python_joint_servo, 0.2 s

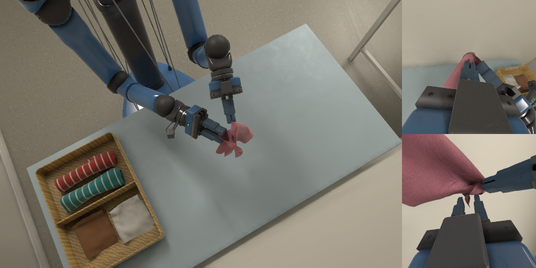R joints -23 20 104 13 -24 -132, 681 58 396, 87 46 19, -38 37 85, 25. L joints -7 30 124 10 -87 -5, 662 105 427, 88 -28 -38, -31 -95 0, 2. Torso joints 672. Base. Camera 932 -107 1318, -29 12 -95, 49 87 -4
right.servo_j([-0.395, 0.346, 1.823, 0.234, -0.421, -2.300])
right.gripper.move(0.025)
left.servo_j([-0.123, 0.531, 2.159, 0.173, -1.512, -0.085])
left.gripper.move(0.002)
torso.move(0.672)
base.move(0.000, 0.000, 0.000)

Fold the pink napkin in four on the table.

right.servo_j([-0.397, 0.361, 1.806, 0.229, -0.419, -2.296])
left.servo_j([-0.123, 0.531, 2.160, 0.174, -1.512, -0.085])
left.gripper.move(0.000)
